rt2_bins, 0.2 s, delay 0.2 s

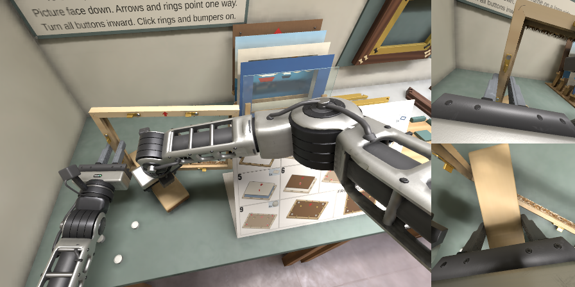R 384 188 39, 23 21 -95, 73 -69 2, 72. L 427 305 124, 99 11 1, 11 -99 0, 21. Base. Head 5 50. Camera 116 7 534, 64 6 -77, 9 -100 0

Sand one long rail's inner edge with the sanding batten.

0 123 123 128 128 128 128 113 128 128 128 128 128 128 255 128 128 128 128 128
